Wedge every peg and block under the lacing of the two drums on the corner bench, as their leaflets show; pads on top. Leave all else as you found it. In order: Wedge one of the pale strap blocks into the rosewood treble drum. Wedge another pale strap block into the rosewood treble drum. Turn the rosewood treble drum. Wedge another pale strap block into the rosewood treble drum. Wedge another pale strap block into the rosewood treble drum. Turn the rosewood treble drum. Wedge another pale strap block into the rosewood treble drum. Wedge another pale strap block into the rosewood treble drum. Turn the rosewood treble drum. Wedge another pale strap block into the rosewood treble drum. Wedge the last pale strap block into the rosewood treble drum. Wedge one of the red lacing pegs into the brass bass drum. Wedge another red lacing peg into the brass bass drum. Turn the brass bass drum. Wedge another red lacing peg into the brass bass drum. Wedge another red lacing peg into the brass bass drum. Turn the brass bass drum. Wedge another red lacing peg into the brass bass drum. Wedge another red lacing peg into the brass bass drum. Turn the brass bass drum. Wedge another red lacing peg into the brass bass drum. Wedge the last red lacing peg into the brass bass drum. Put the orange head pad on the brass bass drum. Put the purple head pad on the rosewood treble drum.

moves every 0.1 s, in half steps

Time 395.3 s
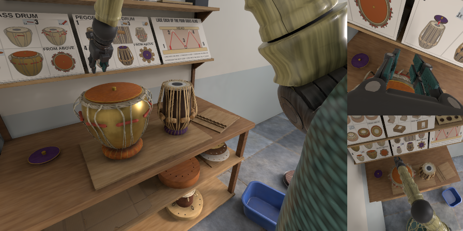C527 R411543459454571554577500564036e498427356

B508500510
B508500509
B507500508
B505500507
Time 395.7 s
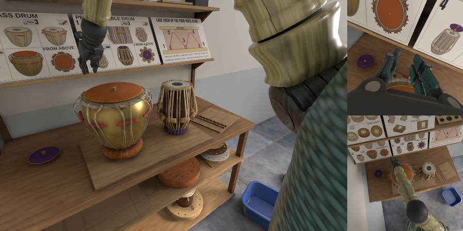C527 R402543454453571553575500567036e492427354

B504500506
B504500505
B504500504
B502500503
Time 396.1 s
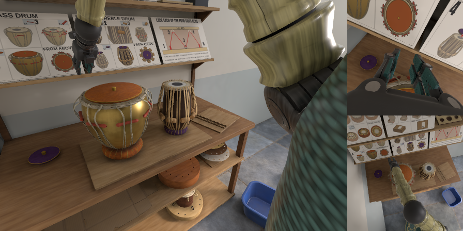C527 R398543451452570552574500568036e489427352

B501500502
hold
hold
hold
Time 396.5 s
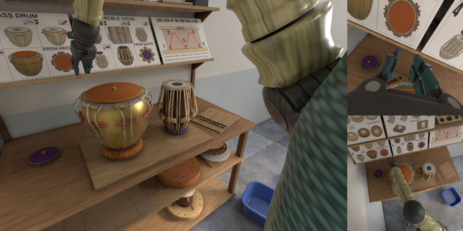C527 R397543450452570552573500568036e489427352

hold
hold
hold
hold
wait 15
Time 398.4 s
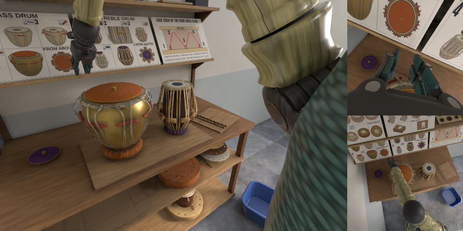C527 R397543450452570552573500568036e489427352

R481514489499498497500
R457532478495498496500
R434550465494498493500
R423560461494496493500
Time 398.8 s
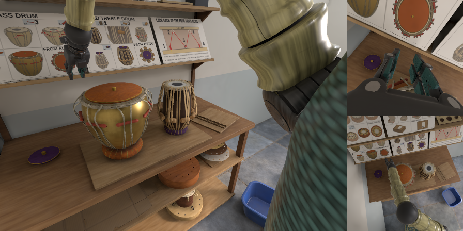C527 R389549446453573549572500569036e479434346

R424566459492496493500
R430570463492496493500
R430576463493496491500
R432578464495496492500e435582474
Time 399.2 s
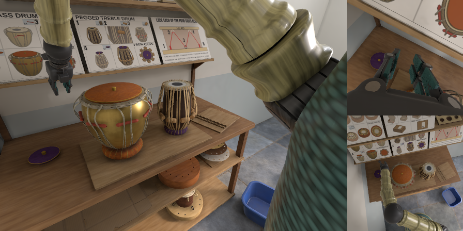C527 R373565438457579543570499571036e462452338

R438582466494494493500e444580485
R443586468492494493500e449580494
R448588472492496493500e453580500
R450590475492496493500e458582504
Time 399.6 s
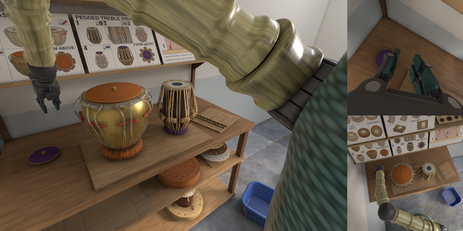C527 R360584431461584537568499573036e449470334

R452594474492494493500e460586509
R456596475492494493500
R459598478493496495500
R463596480493496495500
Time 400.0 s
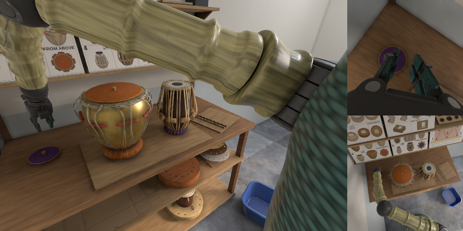C527 R350606425465588531565499576036e441490336

R471582485493496495500
R478560490495496496500
R489532494
hold
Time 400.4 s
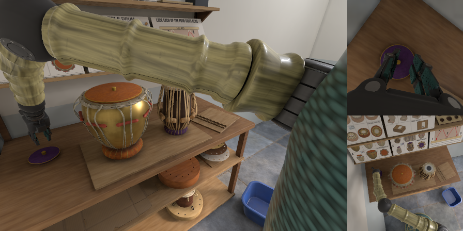C527 R345620423468591527563500577036e438502339

hold
hold
hold
hold
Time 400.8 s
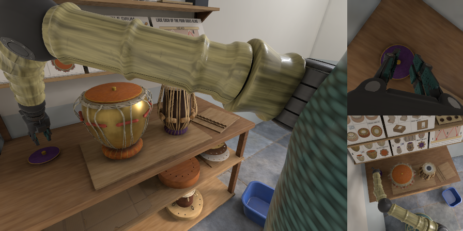C527 R345620422467591527563500577036e438502340

R493512489e493520489
R488526481
R487540484
R491544497
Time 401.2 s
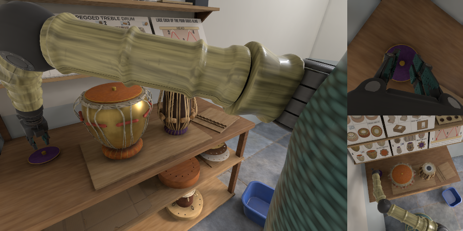C527 R343625420467591527563500578036e437508338

R496538505
R497530503
R497524501
R498524499
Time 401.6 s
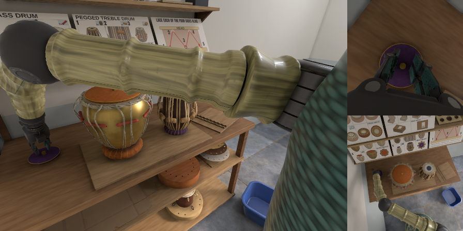C527 R342632421467591527563500577036e436514340

hold
R500504500
hold
hold
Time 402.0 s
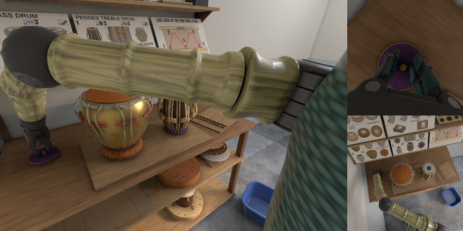C527 R341635421467591527563500577036e436515340

hold
R500500500500502500464
hold
R501498498
